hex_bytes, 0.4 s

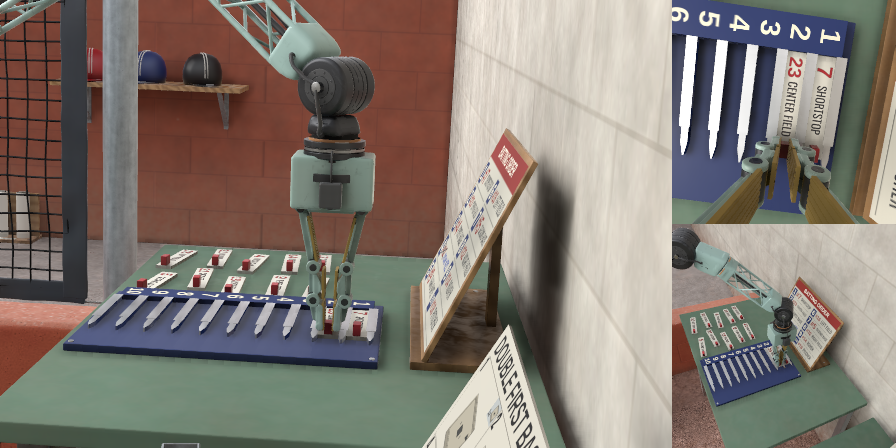R 7 442 1560, 1 100 -1, 100 -1 -7, 11. Camera 489, 1 19 98, 100 -4 0

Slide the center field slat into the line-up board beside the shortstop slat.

805803800800800800D45
